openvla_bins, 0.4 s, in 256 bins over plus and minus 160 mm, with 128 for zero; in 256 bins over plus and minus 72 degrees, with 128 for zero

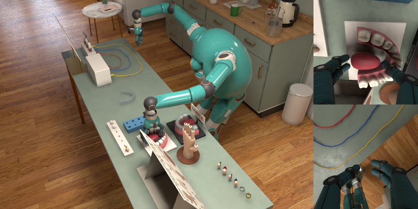R -140 -486 2330, 4 77 63, 25 -62 74, 25, tips 0 -22 146, 12 20 147, -12 20 147. L -23 178 1616, 3 78 63, 89 -31 34, 75, tips 0 47 145, 12 -46 147, -12 -45 147. Base. Camera 2039, -4 -77 -63

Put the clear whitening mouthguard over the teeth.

128 128 128 128 128 128 52 128 128 128 128 128 128 128 128 128 126 115 121 128 126 127 104 128 117 128 128 138 128 128 137 128 128 128 128
